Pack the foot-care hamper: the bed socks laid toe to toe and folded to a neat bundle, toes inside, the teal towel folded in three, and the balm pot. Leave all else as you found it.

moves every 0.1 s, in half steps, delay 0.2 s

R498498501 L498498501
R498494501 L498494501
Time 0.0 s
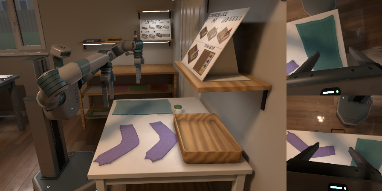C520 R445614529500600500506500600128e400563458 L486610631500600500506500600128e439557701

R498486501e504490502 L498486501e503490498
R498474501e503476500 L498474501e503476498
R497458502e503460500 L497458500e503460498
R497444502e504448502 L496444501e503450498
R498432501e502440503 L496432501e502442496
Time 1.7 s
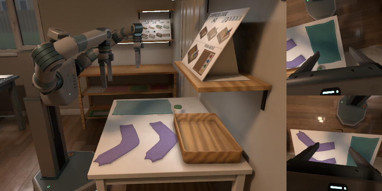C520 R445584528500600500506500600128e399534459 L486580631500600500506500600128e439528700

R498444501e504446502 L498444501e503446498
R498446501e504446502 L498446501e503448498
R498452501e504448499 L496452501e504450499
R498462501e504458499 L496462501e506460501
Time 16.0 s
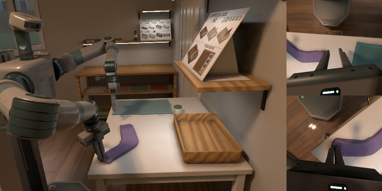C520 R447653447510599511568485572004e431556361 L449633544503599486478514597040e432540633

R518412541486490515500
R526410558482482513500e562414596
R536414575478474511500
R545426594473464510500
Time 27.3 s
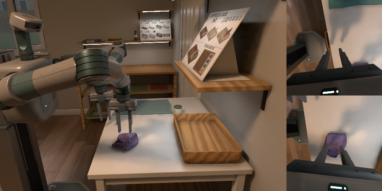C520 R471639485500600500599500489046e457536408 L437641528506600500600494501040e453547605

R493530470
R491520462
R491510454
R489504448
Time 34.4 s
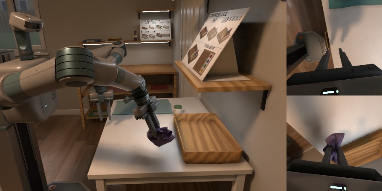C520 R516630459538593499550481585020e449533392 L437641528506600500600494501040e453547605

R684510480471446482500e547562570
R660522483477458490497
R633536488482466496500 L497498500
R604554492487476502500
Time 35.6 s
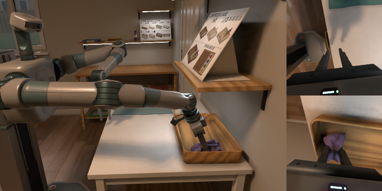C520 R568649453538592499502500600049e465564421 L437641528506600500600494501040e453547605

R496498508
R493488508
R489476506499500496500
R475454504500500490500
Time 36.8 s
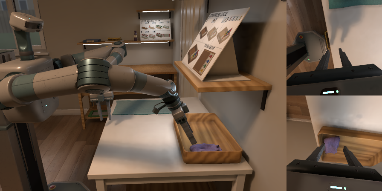C520 R549631456545589499502500600080e458543405 L437641528506600500600494501040e453547605

R311490524508518524497e465452463
R308506526512536523500
R304518529517552522497
R300526532521570522500e486480488
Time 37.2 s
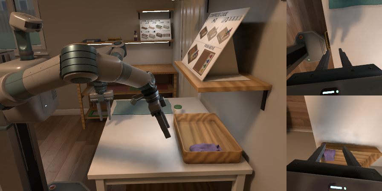C520 R520626460536593499508498600074e451532396 L437641528506600500600494501040e453547605

R299530535524584522497e494494492
R305532533524594522500e506522491
R312534533524598522497
R324536531520600520500
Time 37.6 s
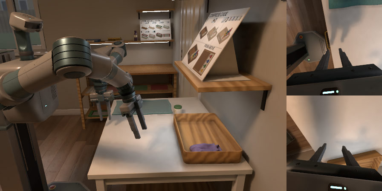C520 R489630465526597499544489589068e448527393 L437641528506600500600494501040e453547605

R331534531517602520497
R341534531514598519500e530554520
R353530530512594516497e532558523
R372528526511582514500e529552526
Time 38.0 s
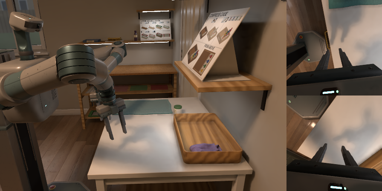C520 R461636470515599499585487551062e450531394 L437641528506600500600494501040e453547605

R393522520507568512497e526536531
R425514513504546509500e518526524
R458508507502526506497
hold
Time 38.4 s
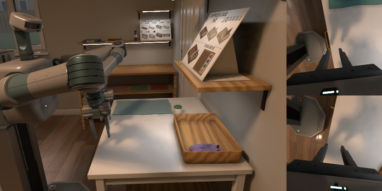C520 R441640474508600500599492509056e454539398 L437641528506600500600494501040e453547605

R494500502500502500497
R498498501500500500500
R498498501500500500497
hold
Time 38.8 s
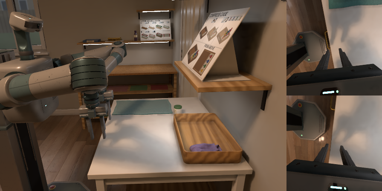C520 R438641475506600500600494501050e456541400 L437641528506600500600494501040e453547605

R497498500500500500497
hold
R497498500500500500497 B500502500
B500509500
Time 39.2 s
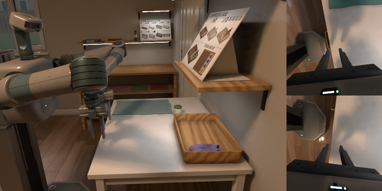C520 R438641475506600500600494501044e456541400 L437641528506600500600494501040e453547605

R498498501500500500497 B501519500
B502529499
B502538499
B502547499
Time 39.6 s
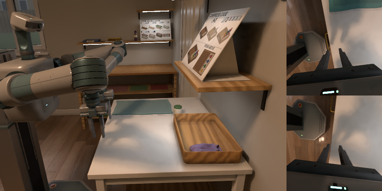C520 R438641479506600500600494501038e456541404 L437641532506600500600494501040e453547609

B503554500
B503560499
B503565499
B504568499
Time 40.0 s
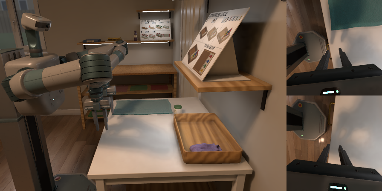C520 R439641500506600500600494501038e456541422 L438641553506600500600494501040e454547627

B504570500
B504571500
B503571499
B503568499
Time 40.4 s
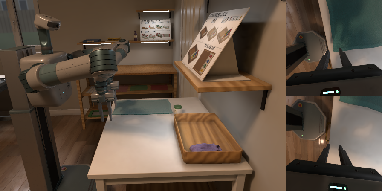C520 R440641528506600500600494501038e457541450 L440641581506600500600494500040e456547655

B503564499
B503559499
B503553499
B503545500
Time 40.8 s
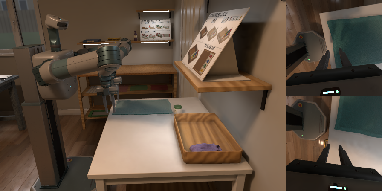C520 R441641557506600500600494500038e458541479 L441641610506600500600494500040e457547684

B502537500
B501528500
B501518499
hold
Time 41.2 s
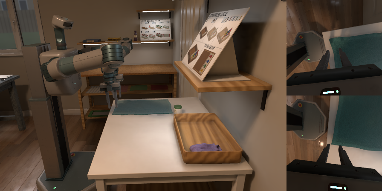C520 R442641575506600499600494500038e459541498 L442641628506600500600494500040e458547703

hold
hold
hold
hold
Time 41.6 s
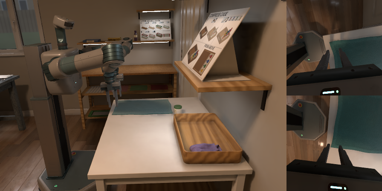C520 R442641577506600500600494500038e459541502 L442641630506600500600494500040e458547707

hold
hold
hold
hold
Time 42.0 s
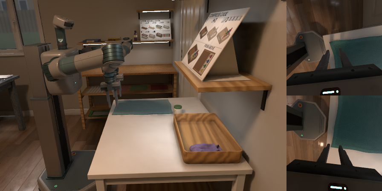C520 R442641577506600500600494500038e459541503 L442641630506600500600494500040e458547708

R504536509 L502534506
R509568516 L504568512
R509580516 L504580515
R507564510 L503564510
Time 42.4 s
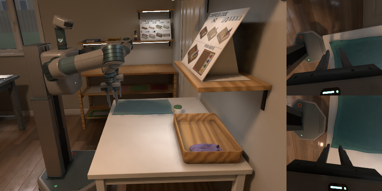C520 R442643578506600500600494500038e459541503 L442643630506600500600494500040e458548708

R501538504502500499500e508532507 L498536504
R497520500 L497518500
L497508500
R497506500500500500492 L497506500500500500492
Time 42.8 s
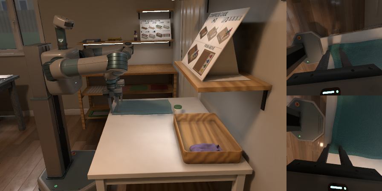C520 R444653580506600500600494500037e463551506 L443653632506600500600494500039e459557709

R500506500499500498500 L502506499
R504506499500500497500 L507506500500500497492
R507506500501500494500 L510504500500500493500
R510506500501500492500 L512504499500500490492
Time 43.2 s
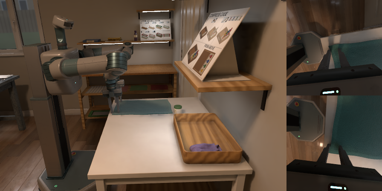C520 R444653580506600500600494500037e463551506 L443653632506600500600494500024e459557709

R513506500500500487500 L513506500500500487500
R514506499501500484492 L513504500499500486493
R514506499 L513506500499500488500
R514506499500500490492 L513504500498500491496
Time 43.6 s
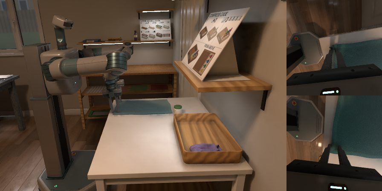C520 R445653580510599500599490500022e463551507 L444653632511599500599489500009e460558708

hold
R507506500501500494494 L507504500500500497497
hold
R502504499502500499497
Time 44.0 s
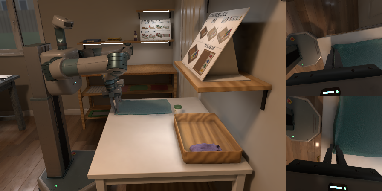C520 R446653580515599500599485500008e463552507 L446653632515599500599485500004e460558708

hold
R502504499500500500497
hold
hold
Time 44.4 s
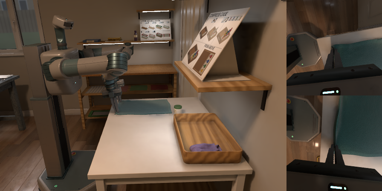C520 R447653580516599500599484500004e463552507 L446653632516599500599484500004e460558707

R507484500500502503500 L508484501500498503500
R517458500500502507500e486456481 L518458501499498508500
R532432499501500514500e474432469 L533432500501498514500
R539412499500500520500 L540412500499500518500
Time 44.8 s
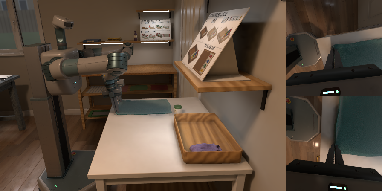C520 R447652580515599500599485500004e463552507 L447653632515599500599485500004e460558707

R557406500500500523500 L559406499500500523500
R578410501500500527500 L579408499500500527500
R603422501501500532500 L604422500500500533500e491466502
R620438500500500537500 L622438499499500536500
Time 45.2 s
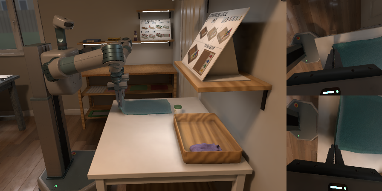C520 R455640579505600500600495500004e459541502 L454640632505600500600495500004e456548712

R624466500501500542500 L627466500498500541500
R620498500501500544500 L623496501498500544500
R613528501501498544500 L613528501499500546500
R603550501501498544500 L606550501499500543500
